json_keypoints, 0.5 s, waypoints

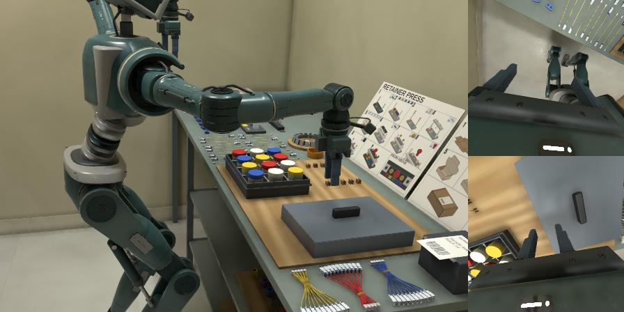R 426 -532 120, 5 -1 -100, -29 -96 0, 36. L 240 258 325, 0 0 -100, 0 -100 0, 110. Base. Camera -271 -1431 566, 40 85 -34, 91 -41 4
{"right": {"points": [419.6, -530.9, 239.6, 434.0, -505.2, 119.9, 417.4, -559.1, 119.7]}, "left": {"points": [239.6, 258.5, 444.5, 239.7, 193.4, 324.6, 239.7, 323.4, 324.4]}, "base": [0.0, 0.0, 0.000]}

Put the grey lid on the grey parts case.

{"right": {"points": [419.2, -612.5, 229.9, 422.9, -584.6, 109.9, 414.6, -640.4, 109.9]}, "base": [0.0, -0.1, 0.000]}
